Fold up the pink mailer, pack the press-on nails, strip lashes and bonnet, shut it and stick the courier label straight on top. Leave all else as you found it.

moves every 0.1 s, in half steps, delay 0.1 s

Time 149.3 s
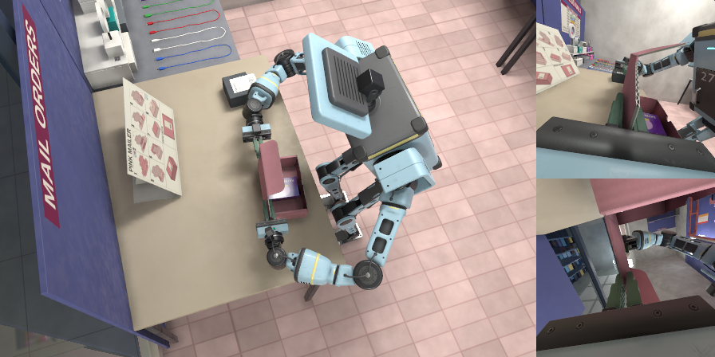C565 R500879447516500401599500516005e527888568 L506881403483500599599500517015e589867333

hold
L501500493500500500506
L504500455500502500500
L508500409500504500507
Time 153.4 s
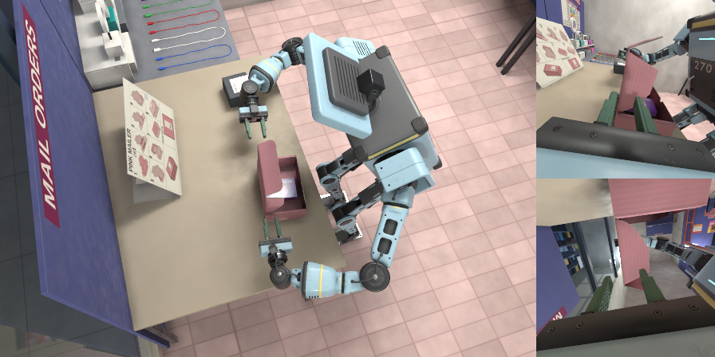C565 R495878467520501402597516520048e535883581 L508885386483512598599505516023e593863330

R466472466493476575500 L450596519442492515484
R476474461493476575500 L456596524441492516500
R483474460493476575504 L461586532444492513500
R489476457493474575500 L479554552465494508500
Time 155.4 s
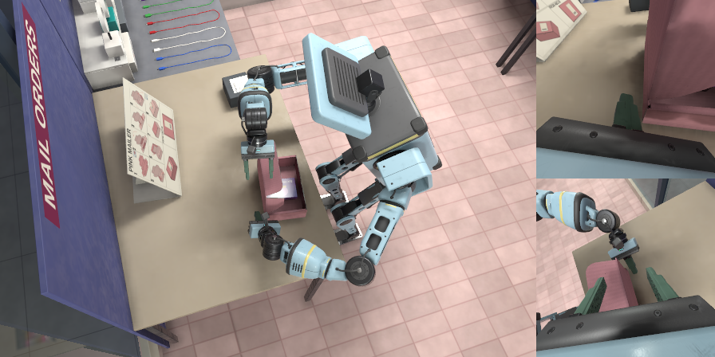C565 R499852411503581441400498491070e498846512 L496910401473557578596526514000e582861334

R502494489500494514500
hold
hold
R504518501 L510500501
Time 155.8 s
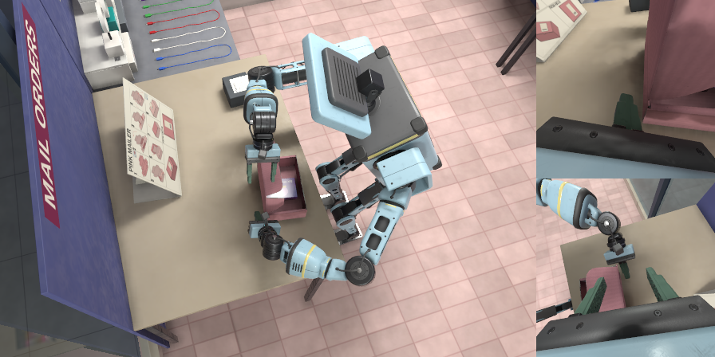C565 R499851408497581442402486485070e499842508 L496910401473557578596526514000e582861334

R510534501500500500495 L519500504
R527540506499500504500 L514500502
R547534508498500511491
R557536509498500517500
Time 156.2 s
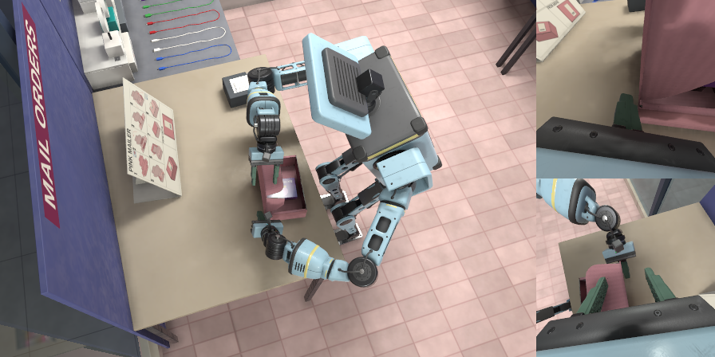C565 R504857409495580441402483486061e499846510 L499910401473557578596526514000e584861333

R558538508496500521495
R557540509497500524500
R555540508498500526495
R553544508498500526500
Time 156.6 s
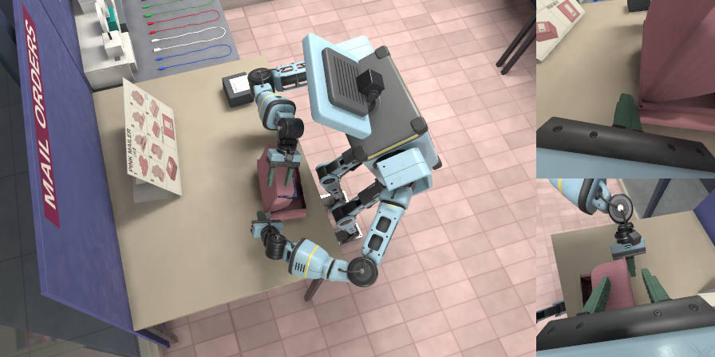C565 R516865411482577438407467486050e499850511 L499910401473557578596526514000e584861333

R548548507498500528494
R546556507497500530500
R538554506497500527500
R523536502499500518500
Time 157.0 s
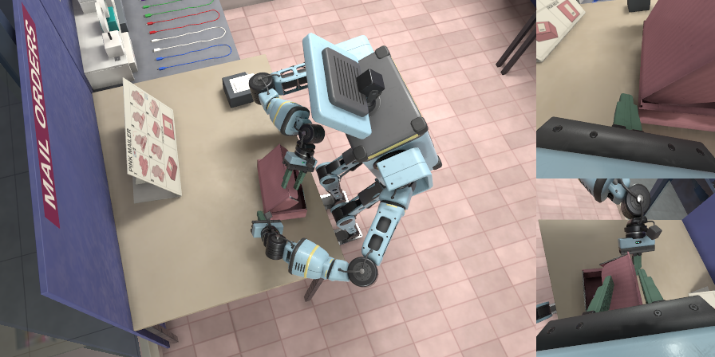C565 R527875413467570436415448487044e500854508 L499910401473557578596526514000e584861333

R506516500
L500500500
hold
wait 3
L499500499
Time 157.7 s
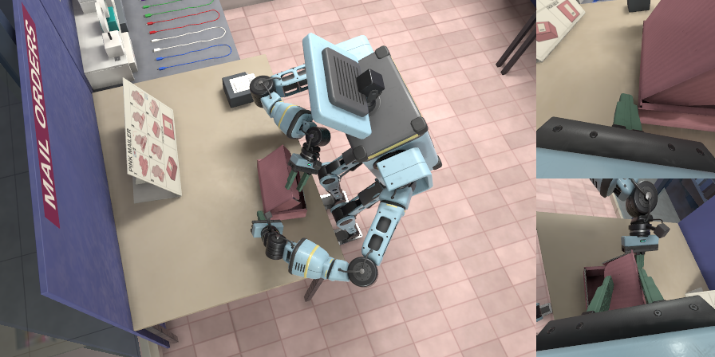C565 R529877413463567436418444488045e501856506 L499910401473557578596526514000e584861333

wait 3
R513532501499500513496e505508488 L501502499
R527560503497500524500e512522478 L503502497500498500500
R523564502
R510552501
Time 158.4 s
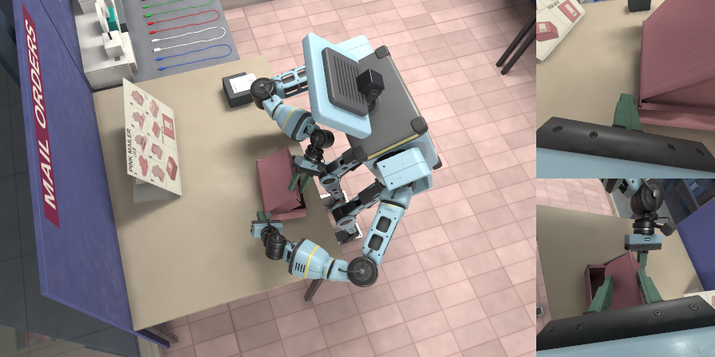C565 R533883414458563434423437488042e502858504 L499910401473557578595526515000e584861333

R506542500503500494500
R507536501504500487497
R506526500505502483500
R506520500504502481500
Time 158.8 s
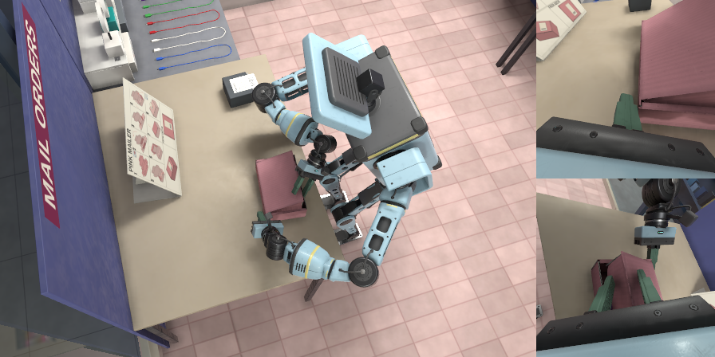C565 R536892414460564434422439488040e504863504 L499910401472557577595526515000e584861332

R503514500502500483500 L501500501
R503512500505500483500
R506504500505500474500
R511502500506500467518e498504514
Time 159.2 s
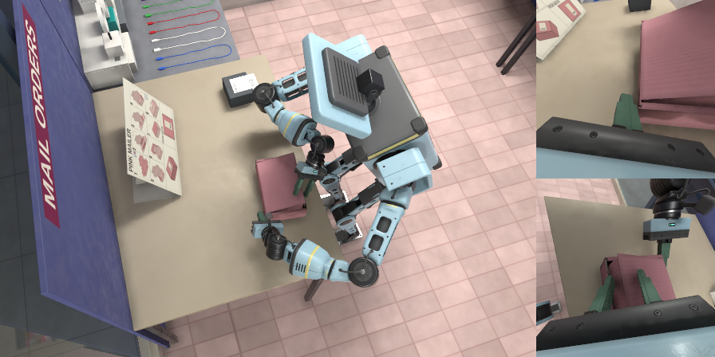C565 R538895414469570436415449486040e504866506 L499910401473557578595526515000e584861332

R521502504505500472500
R527506503504500484500
R523518502500500497500
R513530501499500504500
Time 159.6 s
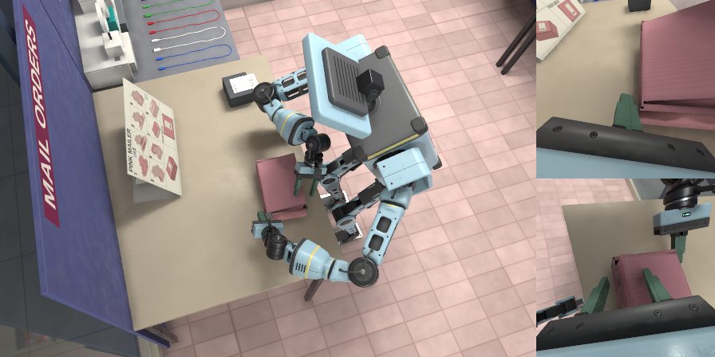C565 R542895415482577439407466485058e504868508 L499910401473557578596526515000e584861332

R506532503
R504528501
R501524501
R500520500
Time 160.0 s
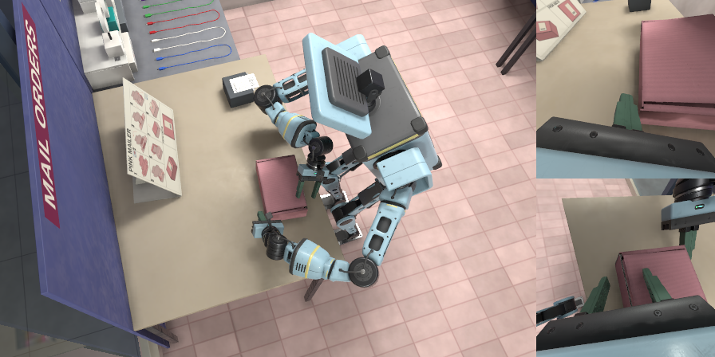C565 R544901415480576438408464485058e506872508 L499910401473557578595526515000e584861332

R500512500
R500506500
hold
hold
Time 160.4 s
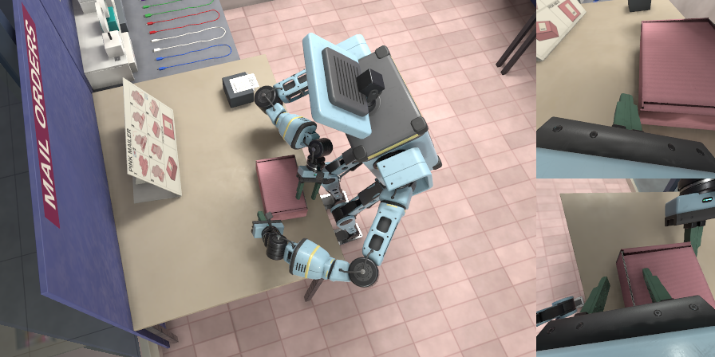C565 R544904415480576438408464485058e507873508 L499910401473557578595526515000e584861332

R500458500 L486500457
R495422506e483452486 L472494422499500499500e494492500
R470436538503498500500 L453456445495498490500e466468507
R445472577504498498500 L439416492494496480500e436448519
